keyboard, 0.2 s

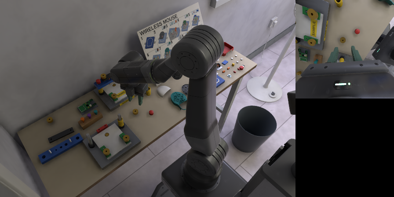R -76 834 672, 0 100 -1, 89 0 -45, 41. Base. Camera 945, -2 77 63, 100 2 0

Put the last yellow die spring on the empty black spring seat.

> d20 f1 w48 q13
